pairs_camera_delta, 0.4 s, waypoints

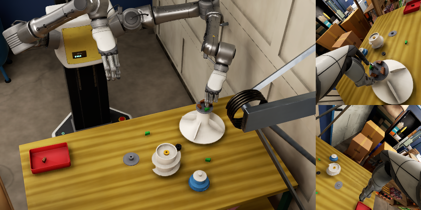R -170 -144 1584, -1 71 71, 33 67 -67, 104, tips 9 -10 133, 25 112 135, 7 113 135, -11 113 131. L 233 -20 1941, -2 71 70, 38 -65 66, 29, tips 13 -19 134, 16 -82 135, 7 -47 80, -11 -44 71. Base. Camera 1544, 1 -71 -70

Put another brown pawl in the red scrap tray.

R: position x=+0 y=+0 z=+0 | L: position x=+4 y=-4 z=+6 rotation rx=+0.3 ry=-20.1 rz=-20.5 grip=+1 thumb thumb_x=+0 thumb_y=+0 thumb_z=+0 index index_x=+0 index_y=+0 index_z=+0 middle middle_x=+0 middle_y=+0 middle_z=+0 ring ring_x=+0 ring_y=+0 ring_z=+0 | base forward=+0 left=+0 turn_left=+0.0
